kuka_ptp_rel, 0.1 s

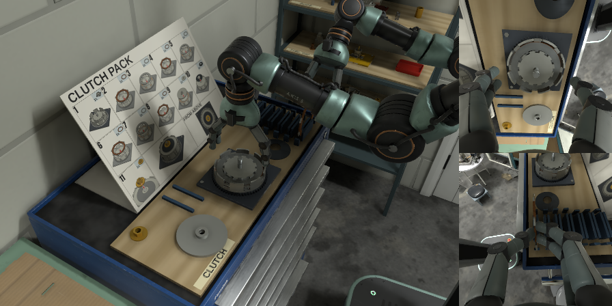R joints 6 0 101 45 -96 16, 468 -74 109, 9 70 -71, 99 -12 1, 0, tips 0 -8 145, 12 7 146, -12 7 146. L joints 31 -5 75 -4 -107 -5, 572 193 98, -1 -2 -100, -99 13 1, 115, tips 0 66 145, 12 -66 147, -12 -65 147. Torso joints 943. Base. Camera 302 886 757, 29 -69 -67, -92 -40 1

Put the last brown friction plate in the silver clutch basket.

R: PTP_REL {A1 0.22, A2 0.07, A3 0.58, A4 1.25, A5 -0.27, A6 0.85}
R: GRIP(0.1)
L: PTP_REL {A1 -0.28, A2 0.79, A3 1.98, A4 2.38, A5 -0.87, A6 0.07}
L: GRIP(114.3)
L: SET_index({index_x 0.0, index_y -0.1, index_z -1.1})
